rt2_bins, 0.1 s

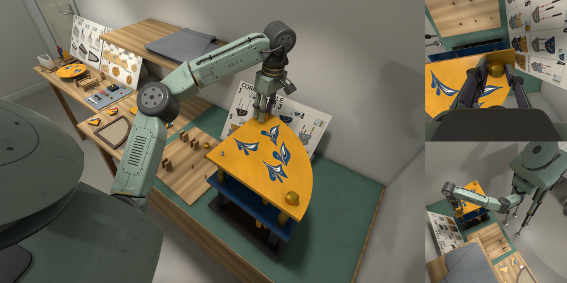R 746 -202 1122, 0 0 -100, 89 -46 0, 37. Base. Camera 116 -299 1604, 64 29 -71, 41 -91 0

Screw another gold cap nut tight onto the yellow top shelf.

0 128 128 128 128 128 170 177 128 128 128
